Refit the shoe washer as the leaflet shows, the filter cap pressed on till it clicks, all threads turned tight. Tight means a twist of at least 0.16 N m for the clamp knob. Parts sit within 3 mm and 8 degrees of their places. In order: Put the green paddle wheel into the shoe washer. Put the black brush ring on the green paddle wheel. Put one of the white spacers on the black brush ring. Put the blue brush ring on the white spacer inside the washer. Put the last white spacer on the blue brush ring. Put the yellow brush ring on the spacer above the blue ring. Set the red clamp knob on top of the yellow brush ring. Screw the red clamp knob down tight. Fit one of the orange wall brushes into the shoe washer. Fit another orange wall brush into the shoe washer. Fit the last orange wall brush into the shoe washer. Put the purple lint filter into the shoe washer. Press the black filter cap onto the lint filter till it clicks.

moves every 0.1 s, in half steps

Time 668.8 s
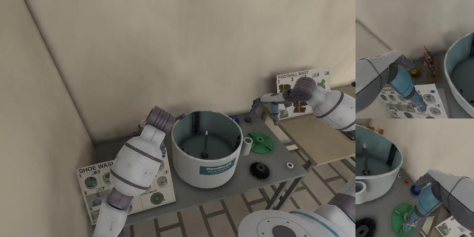C542 R612681451500600500439500579119t521486652i530630654m506630655e718670374 L469669401500600501561501421119t521514652i530370654m506370654e439676293

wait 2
Ri501500500m501500500
Ri503500500m502500500
Rm503500500
Ri503501500
hold
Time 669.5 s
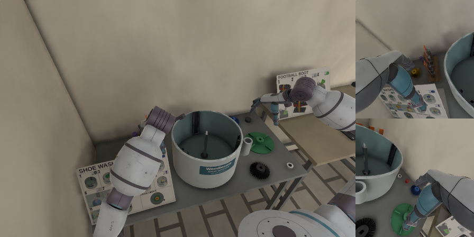C542 R612681451500600500439500579119t521486652i534630654m509630655e718670375 L469669401500600501561501421119t521514652i530370654m506370654e439676293

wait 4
Li501500500m501500500
Li503500500m502500500
Li503500500m503500500
hold
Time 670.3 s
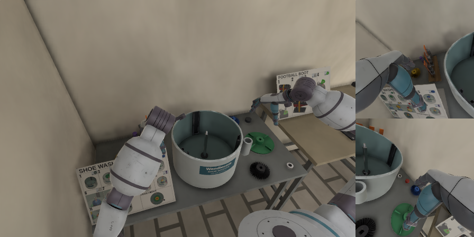C542 R612681451500600500439500579119t521486652i534630654m509630655e718671375 L469669401500600501561501421119t521514652i532371654m508370654e439676293

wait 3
Li501500500
R500498500 L500498500
R500492500e500496502 L500492500e501504508
R502484498e502490502 L502484498e503504514
R502476498e502482502 L502476498e505498515
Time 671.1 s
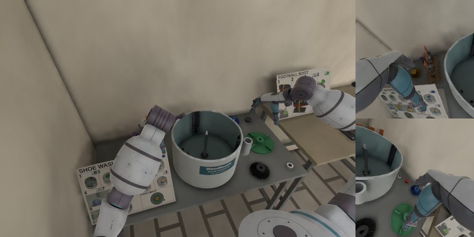C542 R613679451500600500439500579119t521486652i534630654m509630655e718670375 L469668401500600501561500421119t521514652i534371654m509370654e439676295

R502468498e502472500 L502466498e507488511
R500460498e502462498 L500460498e509480509
R500454498e502452496 L500454498e511472509
R500448498e503446494 L502448498e513468507
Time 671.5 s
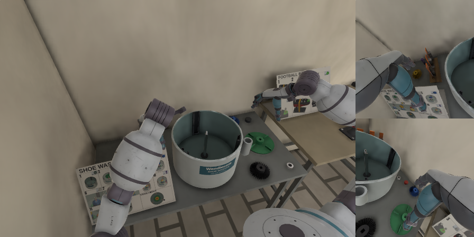C542 R613671450500600500439500579119t521486652i534630654m509630655e719662375 L469660401501600501561500421119t521514652i534371654m509370654e441672297

R502444500e503444492 L502444498e513464507
R502452500e503448494 L500452498e512464503
R500456500502500502500e505450494 L500456500500500502500e510464501
R500454500e505446492 L500454500e512462499
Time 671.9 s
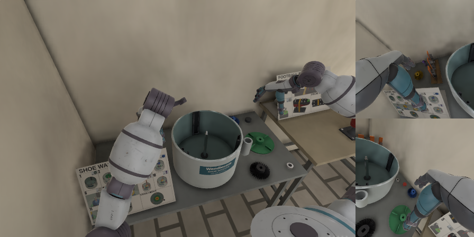C542 R613662450500600500439500579119t521486652i534630654m509630655e719650373 L470650400500600501561500421119t521514652i534371654m509370654e444665298

R502452500e503444492 L502452500e512460499
R502456498e503448494 L502458500e510462497
R500460500e502450496 L500458500e510462497
R500458500e502446496 L498456500e510462497
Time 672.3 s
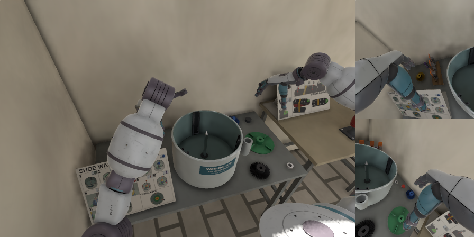C542 R613652450499600500439499579119t521486652i534630654m509630655e720639372 L470641400500600501561501421119t521514652i534371654m509370654e446656298

R500454500e501442494 L500454500e510460497
R500450500e501442494 L500454500e510460499
R500452500e498444496 L500452500e510458499
R500456500e500448496 L500456502e510460499
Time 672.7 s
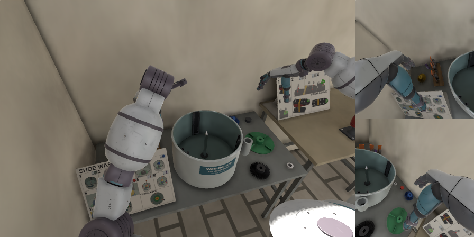C542 R613641450499600500439499579119t521486652i534630654m509630655e720627371 L470630400500600501561501421119t521514652i534371654m509370654e448648297

R500458500e500450496 L500458502e508462499
R500460502e500450496 L500460502e508464499
R500456500e498450496 L500456500e508462499
R500460500e500454498 L500458500e508464499
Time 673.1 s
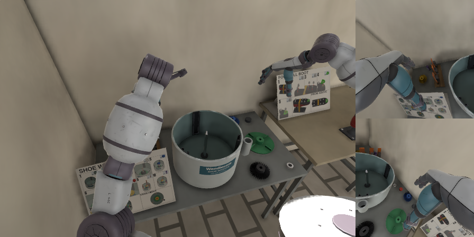C542 R613633450499600500439499579119t521486652i534630654m509630655e720617370 L470621400500600501561501421119t521514652i534371654m509370654e450640297

R500458500e500452498 L500458500e508464499
R500456502e498448498 L500456500e508462501
R500452500e498446496 L500452500e510460501
R500452500e498448496 L500454502e510460501
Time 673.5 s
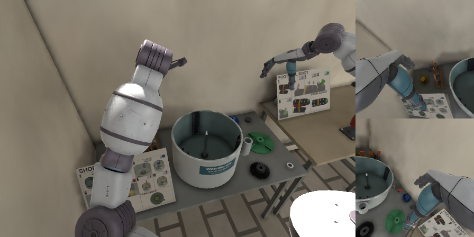C542 R613624450499600500439499579119t521486652i534630654m509630655e720606369 L470612400500600501561501421119t521514652i534371654m509370654e452632298

R500452500500500500500e498450498 L500452502e510460503
R500454500e498450498 L500454500e508462503
R500452500e498450498 L500452500e508460503
R500454502e498450498 L498454500e508460501
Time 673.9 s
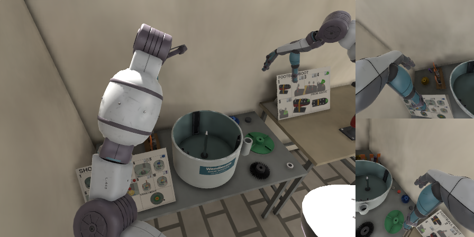C542 R613614450499600500439500579119t521486652i534630654m509630655e719596368 L470602401500600501561501421119t521514652i534371654m509370654e454623298

R500452500e498450498 L500454500e508460503
R500454500e498452498 L500454500e508460503
R500454500e498452498 L500452500e510460503
R500456500e498452498 L500454500e510462503
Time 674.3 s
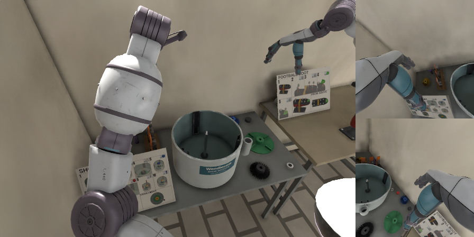C542 R613604450499600500439500579119t521486652i534630654m509630655e719586368 L469592400500600501561501421119t521514652i534371654m509370654e456615299

R500454500e498452498 L500456502e510462503
R500454500e498452498 L500456502e510462503
R500456502e498454498 L500458500e510466505
R500462502e500456498 L500460500e510470505
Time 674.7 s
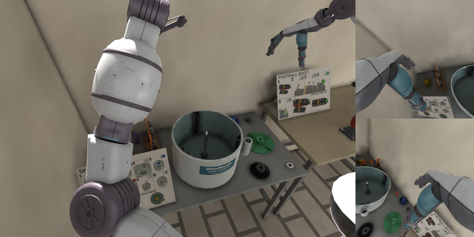C542 R613595450499600500439500579119t521486652i534630654m509630655e719576367 L469583401500600501561501421119t521514652i534371654m509370654e458607300

R500468500e502458500 L500468500e508472503
R500476500e502464500 L500476502500500500500e506478501
R500484502500500500500e500476502 L500486502e506490505
R500494502e498490504 L498496502e507502509
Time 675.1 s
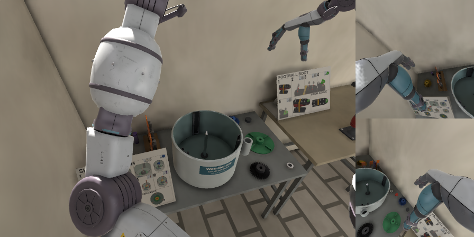C542 R613590450499600500439500579119t521486652i534630654m509630655e719569367 L469578401500600501561501421119t521514652i534371654m509370654e460603301

R498498502e498498502 L498500504e507504509
R498500502500500500500e498500502
R500498500
L500494498500500500500
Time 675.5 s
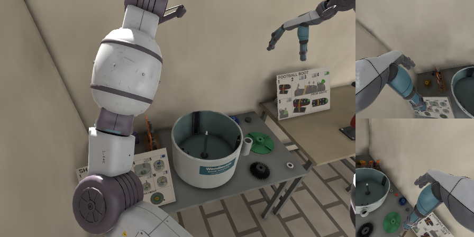C542 R612590451500600500439500579119t521486652i534630654m509630655e719568367 L469579402500600501561501421119t521514652i534371654m509370654e460604302

hold
B501499497
B507495487
B515489471
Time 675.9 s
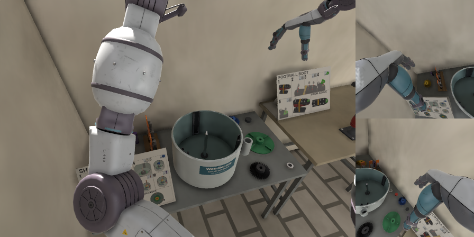C542 R615589451500600500440500580119t521486652i534630654m509630655e720569367 L471578403500600501560501420119t521514652i534371654m509370654e461604304

B523482454
B530477441
B535473432
B536471428
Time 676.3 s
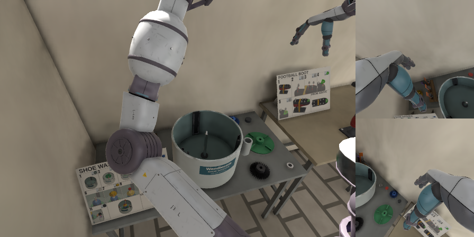C542 R641590461500600500451500587119t521486652i534630654m509630655e737569362 L492578432501600501549501413119t521514652i534371654m509370654e471604341

L502498498 B535472429
B531475436
B526480447
B519486462
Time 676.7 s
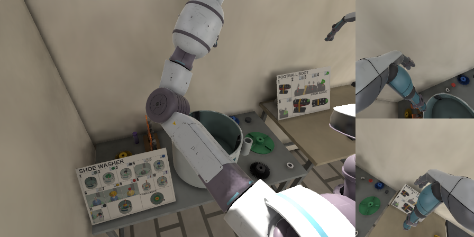C542 R686590469499600500470500595119t521486652i534630654m509630655e757569354 L535579472500600500530500404119t521514652i534371654m509370654e491604381

B510492480
hold
hold
hold
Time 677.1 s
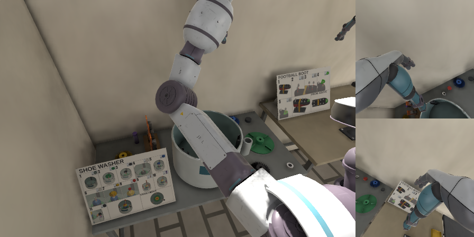C542 R694590469499600500473500596119t521486652i534630654m509630655e760569352 L542579477500600501526500404119t521514652i534371654m509370654e496604388

hold
hold
hold
hold
